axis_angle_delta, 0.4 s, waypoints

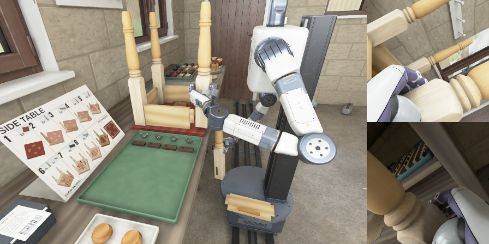R 255 -80 479, 22 94 -25, 97 -25 -8, 54, tips 15 12 125, 21 80 125, 5 81 125, -13 81 121, -27 81 109. L 340 154 1009, -10 -96 26, -99 10 -1, 54, tips 14 -10 124, 21 -79 125, 4 -79 125, -13 -79 122, -28 -91 109. Base. Camera 218 1009 1284, 22 -85 -47, -97 -23 -3

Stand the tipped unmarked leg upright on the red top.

right position: 0.0 0.0 0.0; rotation: 0.05 0.86 -0.51 0.2; gripper: 3.9; thumb: 0.1 3.6 -0.8; index: 0.0 -1.9 -0.3; middle: 0.0 -1.1 -0.3; ring: 0.0 -0.5 -0.1; little: 0.0 -0.3 0.0
left position: 0.2 0.2 0.0; rotation: -0.01 0.00 1.00 5.7; gripper: 3.9; thumb: 0.3 -3.8 -0.9; index: 0.0 1.7 -0.3; middle: 0.0 0.8 -0.2; ring: 0.1 0.5 -0.1; little: 0.0 -0.1 -0.1
base: 0.0 0.0 0.0
